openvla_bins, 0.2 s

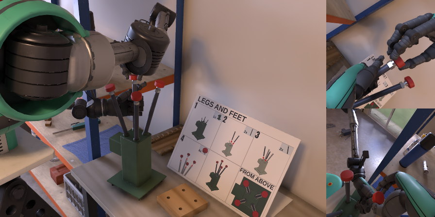R -94 -107 1246, 0 96 29, -81 -17 56, 28, tips 16 24 124, 24 68 125, 6 67 125, -10 40 66, -22 39 59. L -50 -19 1240, 87 10 -48, -49 24 -84, 0, tips 63 -98 78, 23 -43 56, 5 -45 53, -12 -44 53, -28 -41 59. Base. Camera 897, 1 -88 -48

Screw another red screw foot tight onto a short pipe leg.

128 128 128 128 128 128 23 130 148 120 127 118 125 127 119 124 128 128 126 129 128 126 128 128 128 128 128 128 0 128 128 128 128 128 128 128 128 128 128 128 128 128 128 128 128 128 128
